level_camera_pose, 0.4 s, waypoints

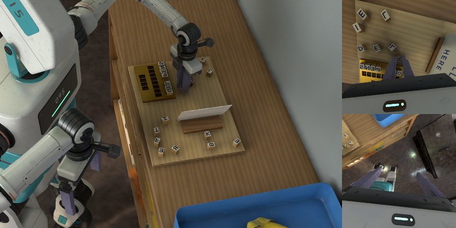R -142 1197 705, 0 100 0, -37 0 -93, 128. L 139 1469 1297, 0 100 0, 54 0 -84, 21. Base. Camera 1507, 5 78 62, 100 -7 0
R465799426500600500463500407128 L535867574500600500554500416021 B500500500

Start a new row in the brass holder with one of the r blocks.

L535863574500600500553500415000
